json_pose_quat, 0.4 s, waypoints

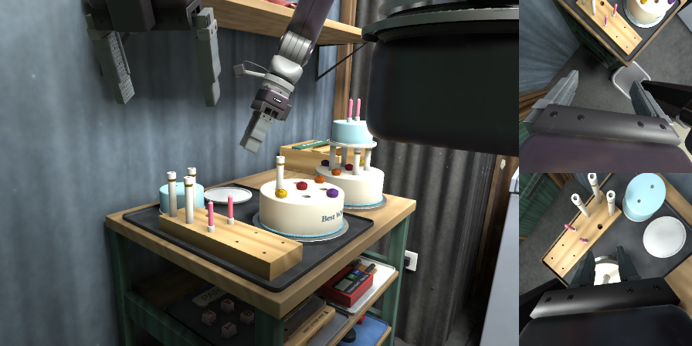R 515 -84 191, 24 36 -90, 82 -57 -1, 40. L 343 236 312, 23 -35 -91, -83 -55 0, 94. Base. Camera -9 472 323, 64 -72 -25, -75 -67 2
{"right": {"position": [0.515, -0.084, 0.191], "rotation": [0.108, -0.865, -0.450, -0.195], "gripper": 0.040}, "left": {"position": [0.343, 0.236, 0.312], "rotation": [0.102, 0.860, -0.461, 0.191], "gripper": 0.094}, "base": [0.000, 0.000, 0.000]}

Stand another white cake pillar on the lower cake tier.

{"right": {"position": [0.607, -0.001, 0.152], "rotation": [0.108, -0.864, -0.450, -0.198]}, "left": {"position": [0.342, 0.237, 0.312]}}
